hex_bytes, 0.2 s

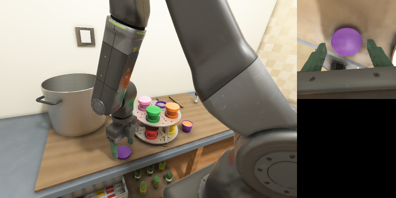R -69 406 390, 1 100 0, 55 -1 84, 72. Base. Camera 451, 3 45 89, 100 -7 0

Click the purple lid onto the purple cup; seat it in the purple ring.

8018018B680080080057A800800800
